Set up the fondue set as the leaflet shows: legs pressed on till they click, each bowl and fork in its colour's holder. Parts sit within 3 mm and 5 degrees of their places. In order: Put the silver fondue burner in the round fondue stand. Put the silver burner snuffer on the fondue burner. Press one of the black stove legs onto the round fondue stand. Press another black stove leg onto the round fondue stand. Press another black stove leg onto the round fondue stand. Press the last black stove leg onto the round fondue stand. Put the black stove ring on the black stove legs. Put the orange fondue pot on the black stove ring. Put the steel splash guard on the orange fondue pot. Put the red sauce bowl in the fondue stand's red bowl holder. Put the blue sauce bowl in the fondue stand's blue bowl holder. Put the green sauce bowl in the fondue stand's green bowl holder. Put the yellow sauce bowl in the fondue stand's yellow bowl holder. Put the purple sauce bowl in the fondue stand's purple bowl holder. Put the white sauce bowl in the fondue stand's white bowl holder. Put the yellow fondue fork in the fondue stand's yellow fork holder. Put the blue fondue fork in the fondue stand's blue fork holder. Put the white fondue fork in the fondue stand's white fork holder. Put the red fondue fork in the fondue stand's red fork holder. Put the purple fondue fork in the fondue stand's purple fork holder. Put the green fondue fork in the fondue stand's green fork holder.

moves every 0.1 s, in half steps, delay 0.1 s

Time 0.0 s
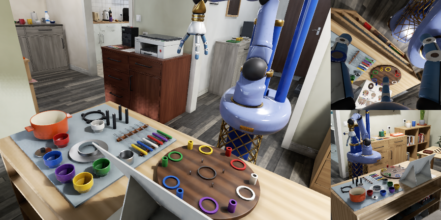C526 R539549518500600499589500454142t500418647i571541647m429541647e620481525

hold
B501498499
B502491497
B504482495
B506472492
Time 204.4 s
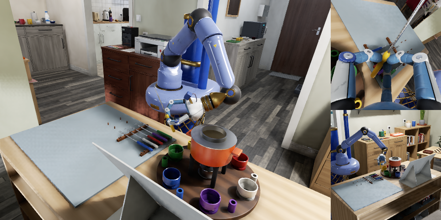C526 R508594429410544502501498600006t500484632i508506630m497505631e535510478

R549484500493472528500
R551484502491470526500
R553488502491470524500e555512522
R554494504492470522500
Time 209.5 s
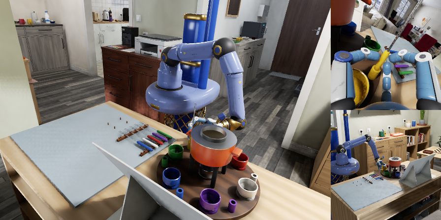C526 R530611428409503458458504591023t500476632i515509632m485510632e565537481

Ri502501501
hold
Rt500501500
hold
hold
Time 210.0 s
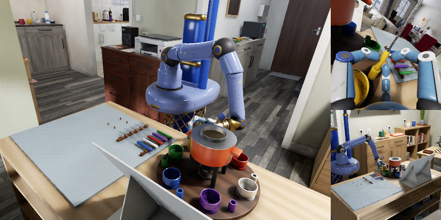C526 R530611428409503458458504591025t500479632i518510633m483510632e565537481

R509498502
R518498507
R525500513
R525496515t500499500i501501500m498501500
R524472520502502498500
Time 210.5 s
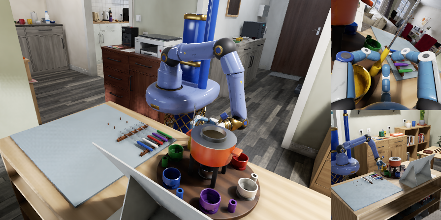C526 R534611430409503458458504591025t500479632i518510633m483510632e566537482

R521444524505504493500
R509428535511510484500i501500500
R496428542518514478500
R484436544521518473500
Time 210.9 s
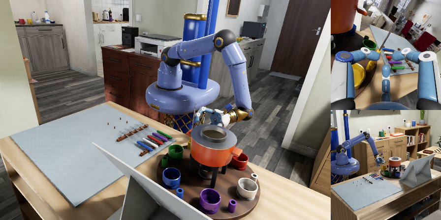C526 R538602435409510460460503592028t500478632i519511633m481511632e564526485

R478448541519518474500
R471458536519520472500
R466466533519522472500
R463472530517522472500
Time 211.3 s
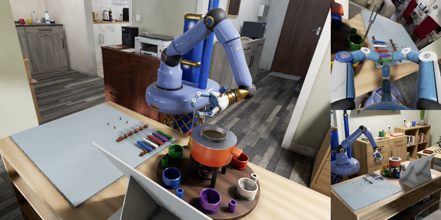C526 R532591445409535476473496596028t500478632i519511633m481511632e548504491

R464478525515522473500
R465486521515524471500
R464490515513526471500
R465494511511526471500
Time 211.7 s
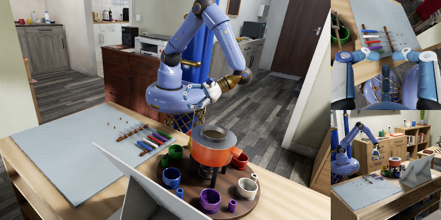C526 R526588450415552492484490598028t500478632i519511633m481511632e539497494

R467498509509524472500
R470502504508524470500
R469506498506526470500
R470508494505526473500
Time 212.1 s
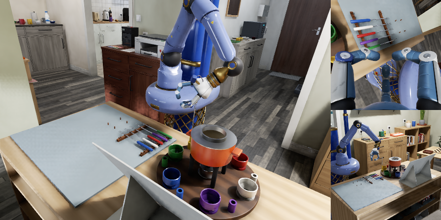C526 R520588453428569510499485599028t500478632i519511633m481511632e529492496

R469510490505526473500
R469510488502526471500
R468510484500526471500
R467512480498526472500
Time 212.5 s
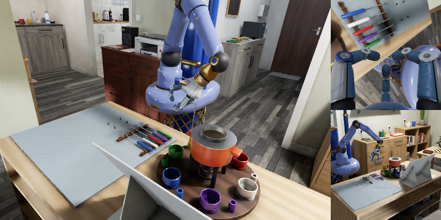C526 R514591451447581524514480597028t500478632i519511633m481511632e521491495

R467514478498528472500
R464516474497528472500
R460516473495528473500
R457518470495528474500
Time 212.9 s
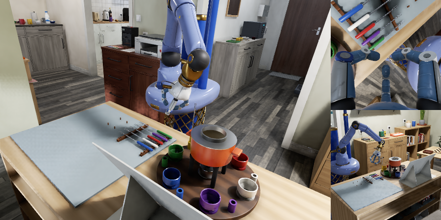C526 R508594447469590531528477593028t500478632i519511633m481511632e512492492

R453520469493528475500e458516486
R449524467491528475500
R447526468491530475500
R441532469489530478500
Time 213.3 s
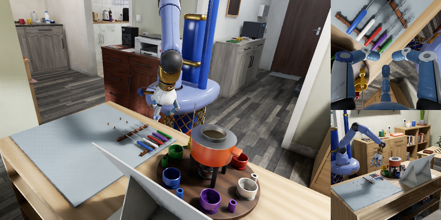C526 R499598440492595531542475587028t500478632i519511633m481511632e503495489

R437538468489530478500
R433550470488530480500
R436562474488528482500
R451564481491520487500
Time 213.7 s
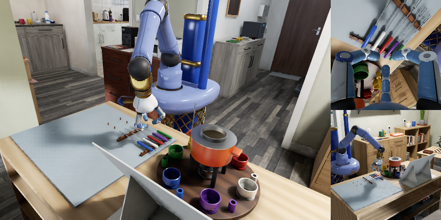C526 R485608433516596522557473577028t500478632i519511633m481511632e486504484

R471560489495512493500
R489544496
R496526501498502500500
R500512502
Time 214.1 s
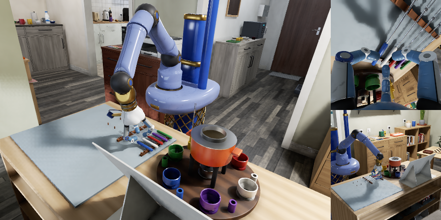C526 R480618430522596518561472574028t500478632i519511633m481511632e482510482

hold
hold
R500498500
R500502500
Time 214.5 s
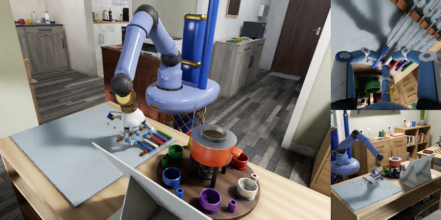C526 R480620431522596518562473574028t500478632i519511633m481511632e481510481

R505516503500502500500
R509530504
R509534506500502502500
R507526505
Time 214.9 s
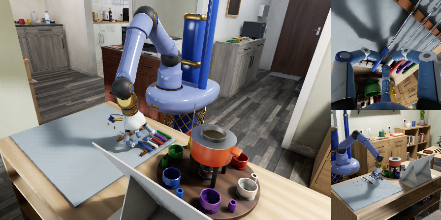C526 R481625431521596518563473573028t500478632i519511633m481511632e481512480

R505518505
R503512504
R500506502
R500502500
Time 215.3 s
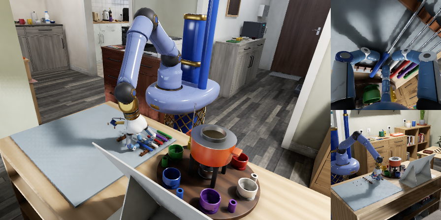C526 R482628432521596518563473573028t500478632i519511633m481511632e481513479

Rt500503500i497499500m502499500
Rt500505500i496497500m504498500
Ri496497500
Rt500504500i496497500m504497500
Rt500503500i495498500m504497500
